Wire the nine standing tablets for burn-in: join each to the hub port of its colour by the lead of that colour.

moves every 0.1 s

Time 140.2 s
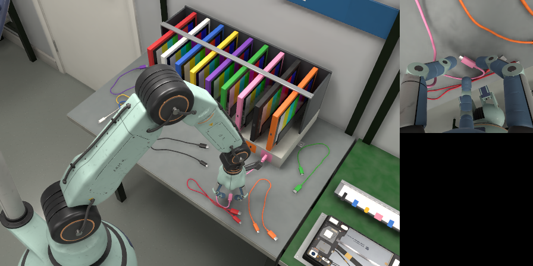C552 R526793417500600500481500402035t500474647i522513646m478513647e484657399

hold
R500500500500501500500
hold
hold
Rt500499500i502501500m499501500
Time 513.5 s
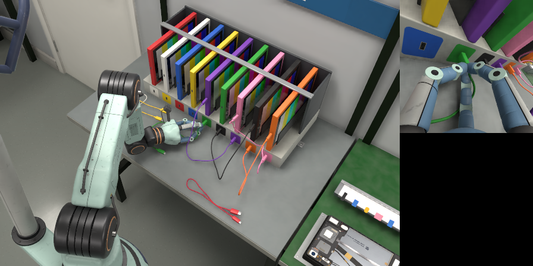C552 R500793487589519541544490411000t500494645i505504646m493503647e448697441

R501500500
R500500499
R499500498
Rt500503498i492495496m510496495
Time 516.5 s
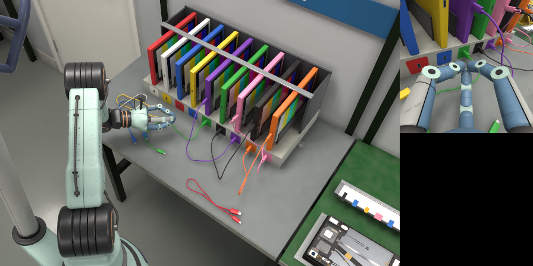C552 R475778485595522521513534407005t500489647i509505646m491505646e428685438

R491501496513511505500
R492502495513511505500
R493502495513512505500
R494502494513512505500
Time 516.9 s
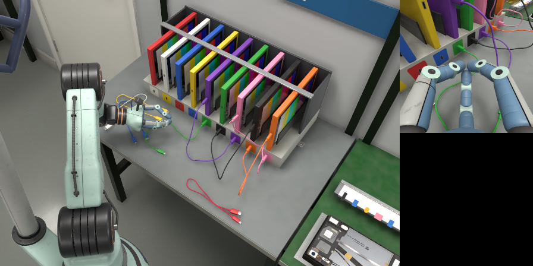C552 R472779482596526509494552415005t500489647i509505647m491505646e426686438

R495502493512511505500
R495502493512511505500
R495503494513512505500
R495503494513512505500
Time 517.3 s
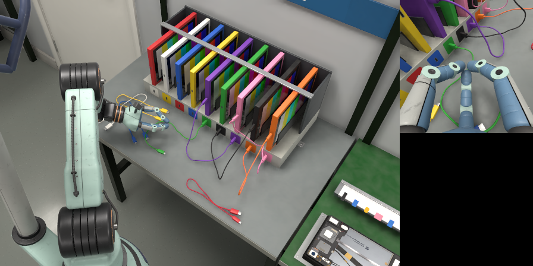C552 R469781479594533498476566429005t500489647i509505647m491505646e425686438

R495504493512512505500
R495504493512512505500
R495504494512513504500
R495504494512513504500
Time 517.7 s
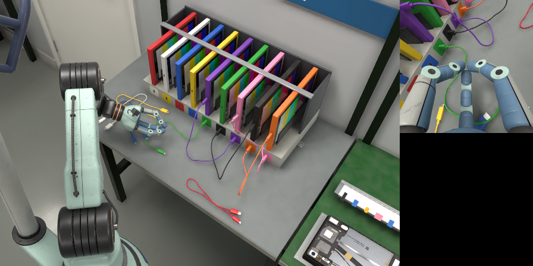C552 R467783476591540488460575448005t500489647i509505647m491505646e425685438

R494505494512513504500
R494504495512512504500
R494504495512512504500
R494503495511513503500
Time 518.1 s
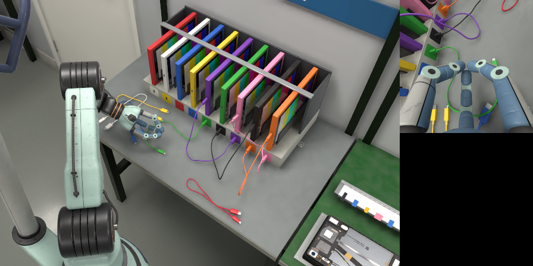C552 R464785473585548479448580471005t500489647i509505647m491505646e426684437

R493503495511514503500
R493503495511513504500
R494502495512513504500
R494501495511513503500
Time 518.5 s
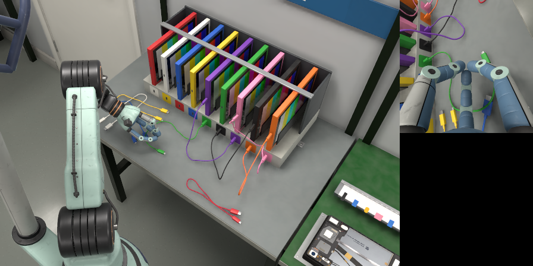C552 R461786471578556472441580496005t500489647i509505647m491505646e427683437

R494501496511514503500
R494501496511514503500
R494501496511514503500
R493501496510514503500
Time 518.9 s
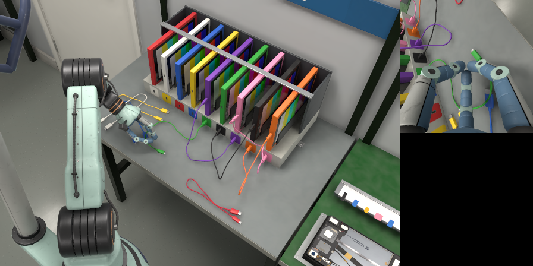C552 R458787469569564467439576522005t500489647i509505647m491505646e429680436

R495500497508511503500
R497502498505507502500
R499511499503504501500
R500520499
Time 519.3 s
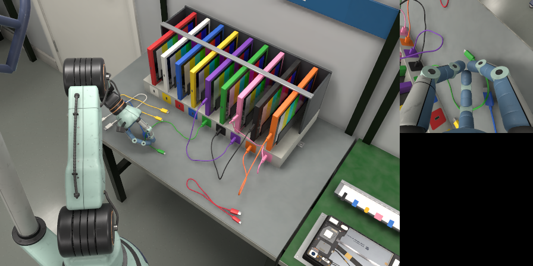C552 R457790468564568465440573533005t500489647i509505647m491505646e430679436

R501520499
R500513500
R500507500
hold
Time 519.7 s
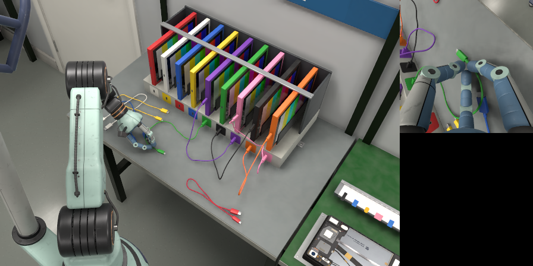C552 R457795468564568465440573533005t500489647i509505647m491505646e430684438

hold
hold
R501500499
R503501498500499500500
R504501498500498500500
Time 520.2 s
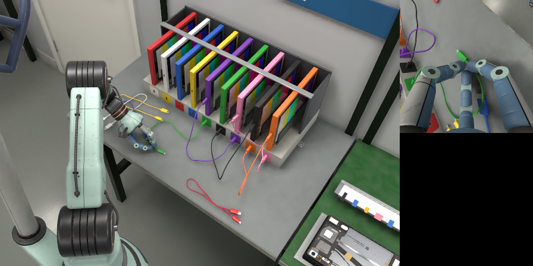C552 R458795467564568466440573533005t500489647i509505647m491505646e430684438

R505501498
R505502498500499500500
R505502497500499500500
R505502497500499500500
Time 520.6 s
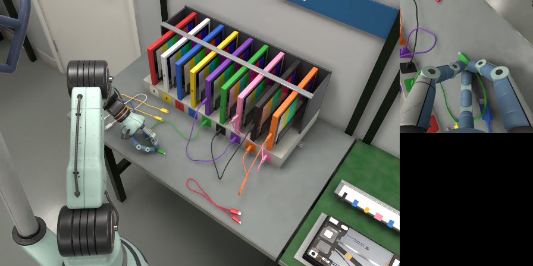C552 R460796466565568467439573532005t500489647i509505647m491505646e431683437

R504502498500499500500
R503503499
R502504499
R501503499
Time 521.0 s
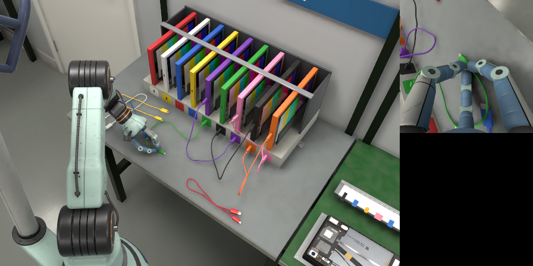C552 R461797466565568467439573531005t500489647i509505647m491505646e432683438

R500502500
R500502500
R500503500
R500503500
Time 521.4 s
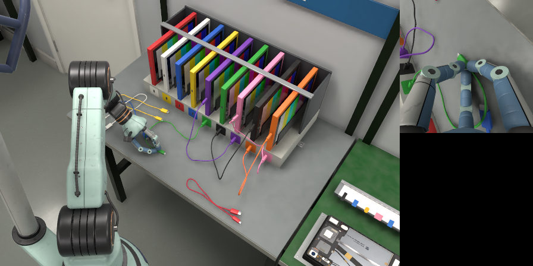C552 R461798466565568467439573531004t500489647i509504646m491504646e432684438

R500503500i501501500
R500500500i501502501m500502501
Ri501503501
Ri501503501m500503501
Ri501503501
hold
Ri501504501
Rt500505500i497500501m504500501
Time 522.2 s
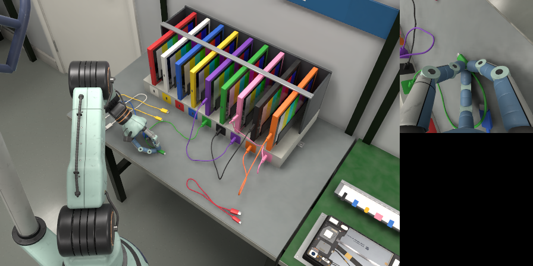C552 R461798466565568467439573531005t500489647i509504646m491505646e432684438

Ri496499500m504499500
Rt500505500i496498500m505498500
Rt500506500i494498500m506497500
Rt500507499i494497499m506497499
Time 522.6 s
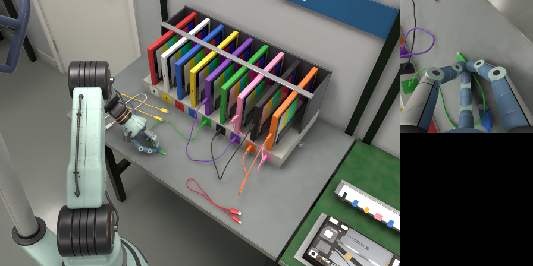C552 R461798466565568467439573531000t500493648i508503648m493503648e432684438

R501502500t500507499i493497499m507497499
R501503499t500507496i493497496m507497496
Rt500511494i488495493m512494493
R501504499t500512494i488494493m513494493
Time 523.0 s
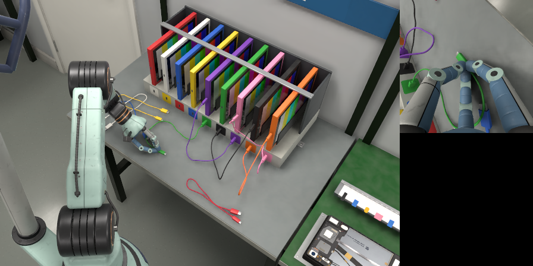C552 R461798466565568467439573531000t500493649i507502648m494502648e431684438

hold
Ri488495494
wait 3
R501502499
R501500499
R501497500
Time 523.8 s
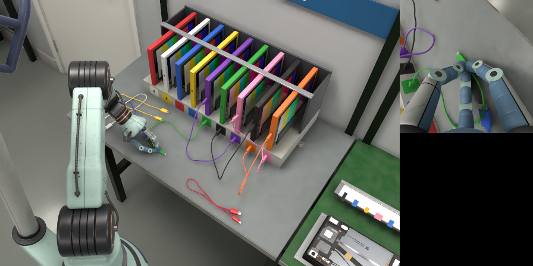C552 R461798466565568467439573531000t500493649i506503649m494503649e431684438

R501493500
R500488500
R500484499t500512494i487493492m513492492
R500482500t500513493i486492491m514492491
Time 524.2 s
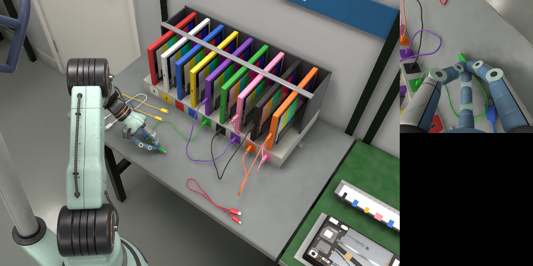C552 R461792466565569467439573531000t500494649i506504649m494504649e432680436

R500488500t500514493i485491491m515491491
Ri484491490m516490490
hold
hold
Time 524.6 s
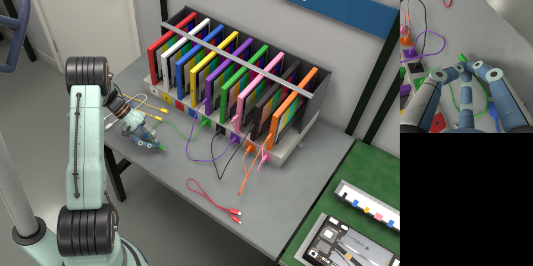C552 R461790466565568467439573531000t500494649i506504649m494504649e432678435

R501498500497498500500
R503495499495496501500
R505492498491494502500
R506490497488493502500
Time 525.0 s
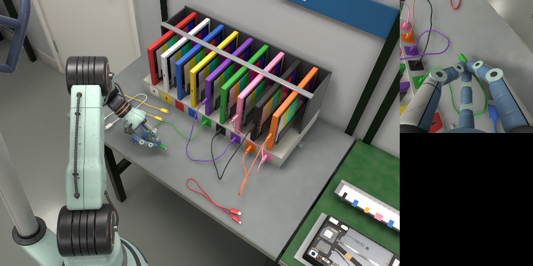C552 R463787465566566465436574519000t500494649i506504649m494504649e432677435

R506490497487492502500
R507489497486491502500
R507489496486491502500
R507489496486491501500
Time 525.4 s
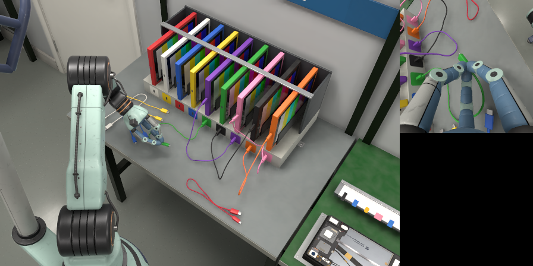C552 R466783463569561461432574495000t500494649i506504649m494504649e433677435

R508490497486490500500
R508491497486490500500
R508491497486491500500
R507491497486491500500
